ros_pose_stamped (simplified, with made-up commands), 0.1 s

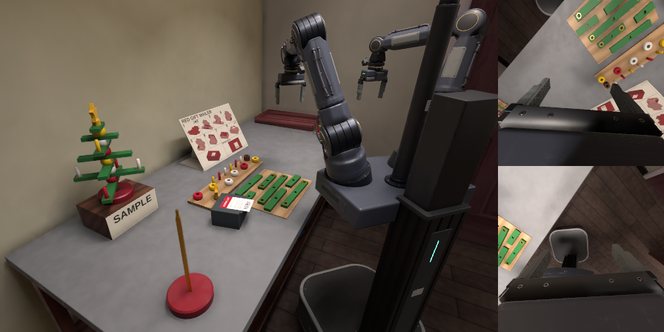R 408 -181 376, 0 0 -100, 0 -100 0, 110. L 478 200 369, 0 0 -100, 0 100 0, 110. Base. Camera -653 719 656, 86 -24 -45, -28 -96 -1
right_pose: {position: {x: 0.4076, y: -0.1809, z: 0.3761}, orientation: {x: -1.000, y: 0.000, z: 0.001, w: 0.000}}
right_gripper: {position: 0.1100}
left_pose: {position: {x: 0.4775, y: 0.2003, z: 0.3694}, orientation: {x: 0.000, y: -1.000, z: 0.000, w: 0.001}}
left_gripper: {position: 0.1100}
base: {forward: 0.0000, left: 0.0000, turn_left: 0.000}

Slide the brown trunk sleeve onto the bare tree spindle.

right_pose: {position: {x: 0.4074, y: -0.1807, z: 0.3762}, orientation: {x: -1.000, y: 0.000, z: 0.001, w: 0.000}}
left_pose: {position: {x: 0.4795, y: 0.2031, z: 0.3658}, orientation: {x: -0.013, y: -1.000, z: -0.002, w: 0.006}}
left_gripper: {position: 0.0700}
base: {forward: -0.0001, left: 0.0001, turn_left: 0.000}
